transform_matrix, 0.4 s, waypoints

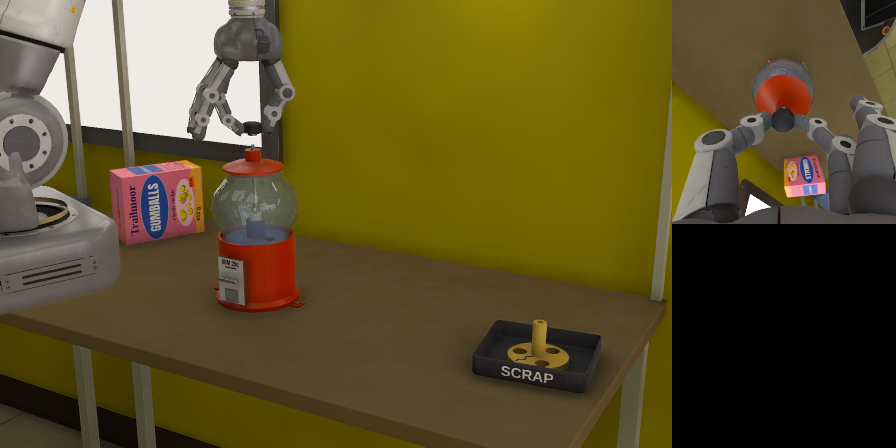R 533 201 317, 0 -1 -100, -94 34 0, 25, tips 0 -27 175, 30 95 177, 0 21 177, -30 94 176. Camera -275 -1084 591, 58 76 -29, 79 -61 -1
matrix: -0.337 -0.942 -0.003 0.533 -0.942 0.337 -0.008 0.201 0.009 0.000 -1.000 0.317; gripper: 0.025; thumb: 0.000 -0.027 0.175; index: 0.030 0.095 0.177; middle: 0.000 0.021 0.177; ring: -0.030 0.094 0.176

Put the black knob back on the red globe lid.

matrix: -0.336 -0.942 0.001 0.533 -0.942 0.336 -0.005 0.200 0.004 -0.003 -1.000 0.310; gripper: 0.011; thumb: 0.000 -0.007 0.167; index: 0.030 0.095 0.176; middle: 0.000 -0.008 0.165
